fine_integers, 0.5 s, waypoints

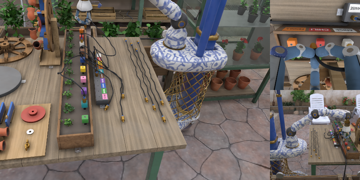R 651 -80 182, 2 1 -100, 50 87 2, 4, tips 0 -9 131, 10 5 133, -8 5 133. Base. Camera 699 1331 805, -22 -74 -63, -97 21 9
65138,-7982,18230,8039,30245,278,376,0,-916,13144,969,461,13253,-847,484,13273,0,0,0

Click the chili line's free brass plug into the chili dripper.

67370,-6221,16230,8529,29987,-183,0,0,-346,12722,-140,-153,12415,230,-123,12375,0,-31,-3
